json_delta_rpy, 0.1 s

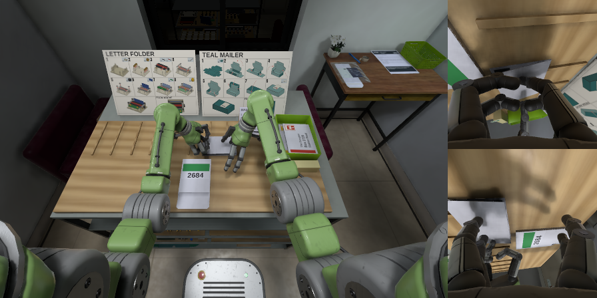R 533 -20 78, -14 37 -92, -99 -8 12, 126, tips 19 -74 146, 18 74 146, -18 74 147, -18 -74 147. L 605 73 49, 18 -46 -87, 98 -1 21, 0, tips 0 0 147, 18 -11 108, -18 -11 108, -18 11 108. Base. Head 0 55. Camera 106 0 724, 57 0 -82, 0 -100 0

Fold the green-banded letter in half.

{"right": {"position": {"x": 12.1, "y": 1.3, "z": -3.3}}}
